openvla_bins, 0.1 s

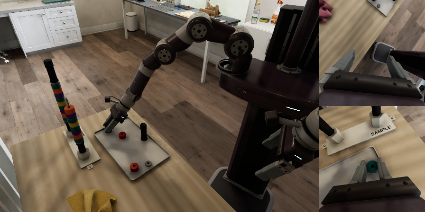R -265 108 1077, -63 75 21, -39 -54 74, 33. L 277 136 547, -28 57 77, 47 -62 63, 94. Base. Camera 763, 0 -80 -60

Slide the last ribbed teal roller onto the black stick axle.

128 119 121 128 128 128 0 128 128 128 128 128 128 255 128 128 128
